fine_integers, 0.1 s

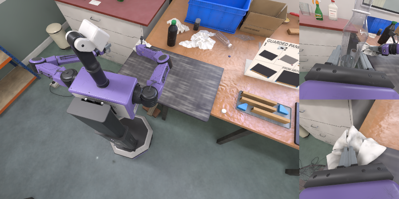R 717 27 855, 77 32 -55, 38 -92 0, 3. L 565 281 965, 94 -31 -14, -32 -95 -1, 50. Base. Camera -270 -372 1823, 42 15 -90, 27 -96 -4
71720,2672,85506,-25671,-5160,-13779,325,56514,28050,96467,21998,-3621,19117,4988,0,0,0

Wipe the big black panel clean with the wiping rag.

76193,4660,84854,-25313,-5023,-14178,0,56713,28295,96282,21997,-3592,19086,4403,0,0,0
